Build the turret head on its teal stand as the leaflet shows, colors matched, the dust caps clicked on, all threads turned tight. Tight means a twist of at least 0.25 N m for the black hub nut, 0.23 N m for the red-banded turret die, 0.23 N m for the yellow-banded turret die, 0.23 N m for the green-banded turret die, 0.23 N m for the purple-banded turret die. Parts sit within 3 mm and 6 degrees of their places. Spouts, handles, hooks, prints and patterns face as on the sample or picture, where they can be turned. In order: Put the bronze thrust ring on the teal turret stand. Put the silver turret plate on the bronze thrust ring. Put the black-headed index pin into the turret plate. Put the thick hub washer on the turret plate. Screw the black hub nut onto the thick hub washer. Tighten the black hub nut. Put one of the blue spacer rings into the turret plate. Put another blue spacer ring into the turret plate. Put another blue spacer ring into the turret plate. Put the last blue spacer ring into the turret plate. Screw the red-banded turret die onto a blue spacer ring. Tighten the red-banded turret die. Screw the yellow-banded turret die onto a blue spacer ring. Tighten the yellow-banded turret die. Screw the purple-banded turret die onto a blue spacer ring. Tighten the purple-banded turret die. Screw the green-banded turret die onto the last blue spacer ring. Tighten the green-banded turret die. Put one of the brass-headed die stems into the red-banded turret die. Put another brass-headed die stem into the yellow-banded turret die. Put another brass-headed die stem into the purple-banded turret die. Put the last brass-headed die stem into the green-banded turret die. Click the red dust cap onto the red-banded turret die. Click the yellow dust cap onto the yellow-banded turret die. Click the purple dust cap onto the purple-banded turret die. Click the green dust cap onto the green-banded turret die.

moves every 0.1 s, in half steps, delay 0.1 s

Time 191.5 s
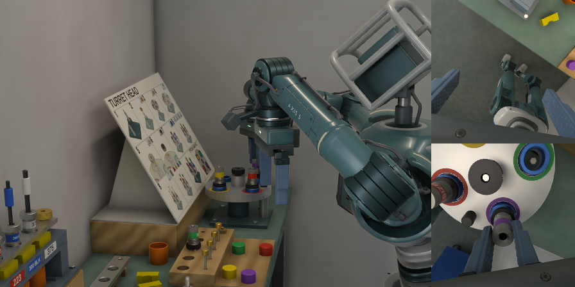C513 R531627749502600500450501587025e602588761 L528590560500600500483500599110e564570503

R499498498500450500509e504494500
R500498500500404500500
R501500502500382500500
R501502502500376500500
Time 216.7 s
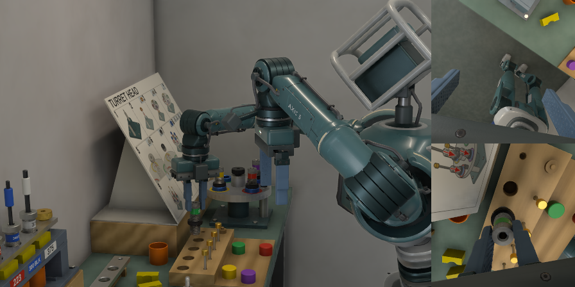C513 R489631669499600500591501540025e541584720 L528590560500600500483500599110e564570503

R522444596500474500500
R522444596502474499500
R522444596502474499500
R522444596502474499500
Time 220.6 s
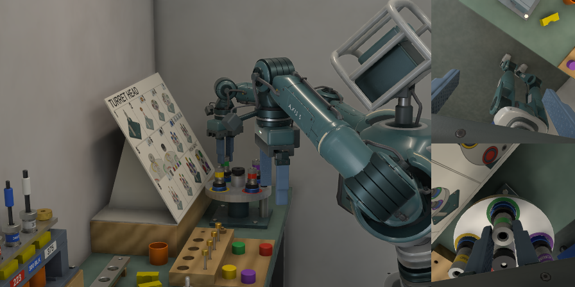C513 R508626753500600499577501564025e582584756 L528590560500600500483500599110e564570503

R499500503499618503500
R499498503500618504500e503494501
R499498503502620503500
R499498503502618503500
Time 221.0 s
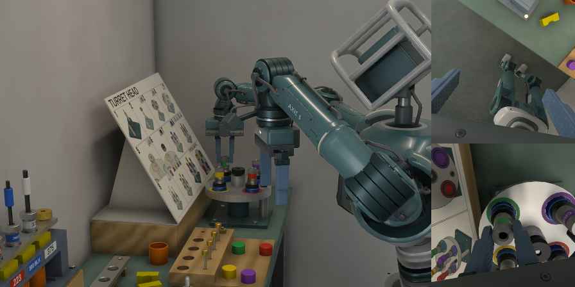C513 R508626753500600500599500484025e582584756 L528590560500600500483500599110e564570503

R499498503502620503500
R500498504502620503500e503496501
R500498504502620503500
R502498503504620503500
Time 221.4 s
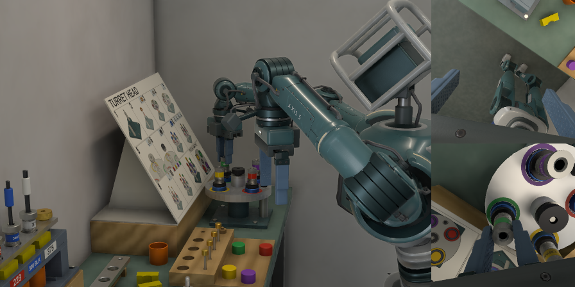C513 R508626753501600500553500415025e581584756 L528590560500600500483500599110e564570504

R502498503504620503500e504492500
R501498502504620503500
R501498502503618501500
R501498502503618501500
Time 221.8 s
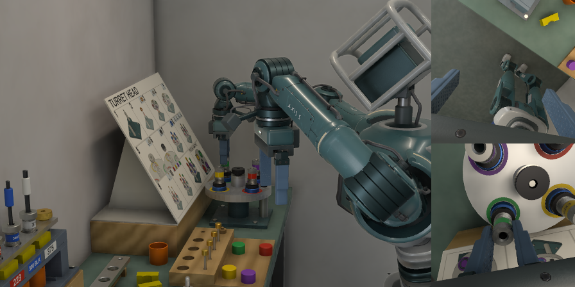C513 R508626753501600500470500405025e582583755 L528590560500600500483500599110e564570503

R501498502503618501500
R501498502502618499500
R501498502502620499500e503492498
R501498502500618500500
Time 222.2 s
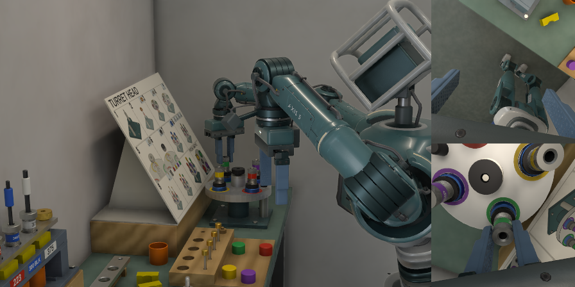C513 R508626753501600500409501460025e581583755 L528590560500600500483500599110e564570503

R500498500500620500500
R500498500500620500500
R500498500500618500500
R500498500500618500500e502492499
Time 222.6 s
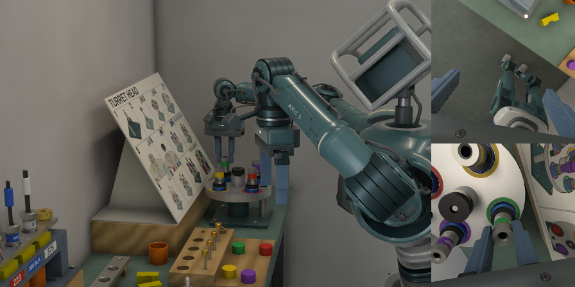C513 R508626753501600499410501543025e582582755 L528590560500600500483500599110e564570503

R500498500500610500500
R498498501500570500500
R498498501501530502500
hold
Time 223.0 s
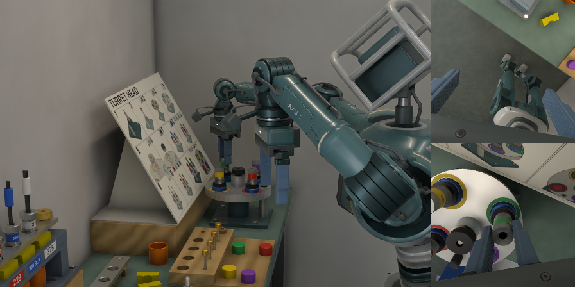C513 R508626753501600499460502592025e582581755 L528590560500600500483500599110e564570503

hold
R498498501500450500510
R498498501500400500509
R500500500500376500500
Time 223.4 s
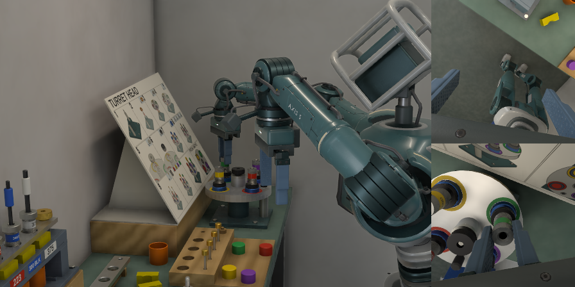C513 R508626753501600499452502588026e582581755 L528590560500600500483500599110e564570503

R500502500502374499500e497500499
R500502500502374499500
R500500500500374500500
R502500499499376498500
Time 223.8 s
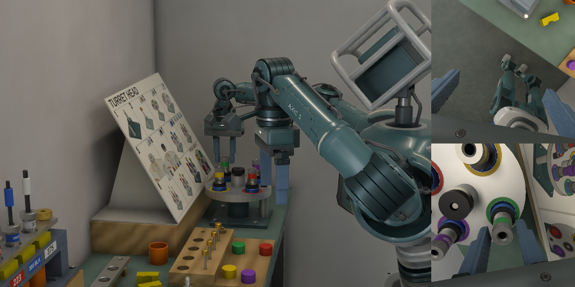C513 R508626753501600500401501517034e581582755 L528590560500600500483500599110e564570503

R501500502502376499500e500498500
R500500500502376499500
R500500500500376500500
R500500500499376498500
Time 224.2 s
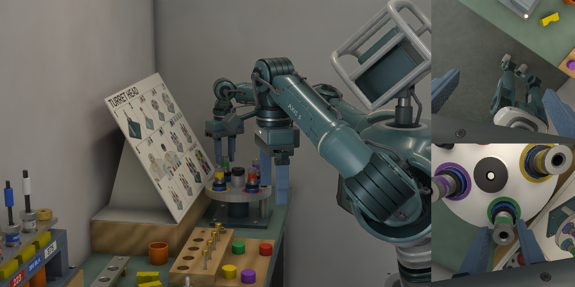C513 R508626753501600501425501434034e582582755 L528590560500600500483500599110e564570503

R500500500502374499500
R500500500502376499500
R500500500500376500500e505498502
R498500501500376500500
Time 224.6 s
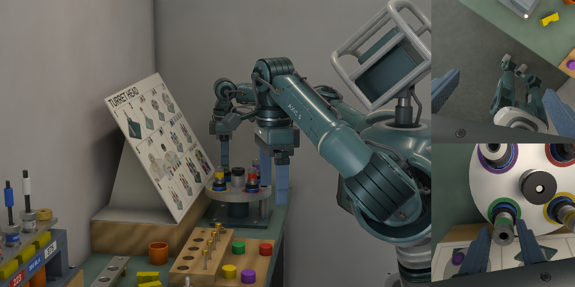C513 R508626753500600502505502400034e582584756 L528590560500600500483500599110e564570503

R500500500502376499500
R500500500501376497500
R500500500501376497500
R499500498500376500500
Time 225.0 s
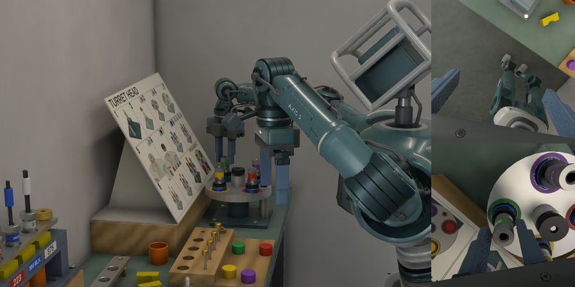C513 R508626753499600501581501441034e582584756 L528590560500600500483500599110e564570504

R499500498500376500500e503498501
R500500500502376499500
R500500500502376499500
R500500500501376497500
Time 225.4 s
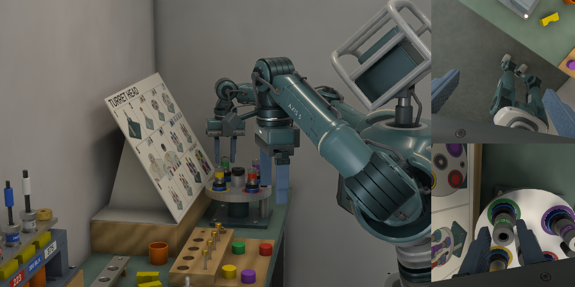C513 R508626753498600500596502527034e582584756 L528590560500600500483500599110e564570503

R500500500499392498482
R500500500500476500500
R500500500500566500500e504494500
R500500500500612500500
